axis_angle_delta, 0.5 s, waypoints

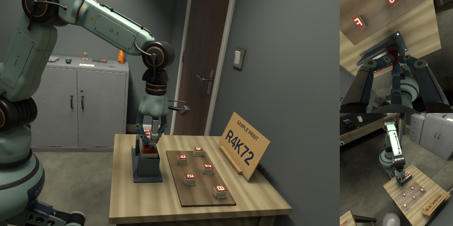R 433 -156 126, 0 -2 -100, -82 -58 1, 9, tips 0 -14 147, 10 6 147, -10 6 147. Base. Camera 385 -788 458, 14 93 -35, 99 -10 12

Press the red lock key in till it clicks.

position: 0.0 0.0 -0.2; rotation: 0.99 0.17 0.00 1.0; gripper: 0.0; thumb: 0.0 1.0 -0.1; index: -0.8 -0.5 -0.1; middle: 0.9 -0.5 -0.2
base: 0.0 0.0 0.0
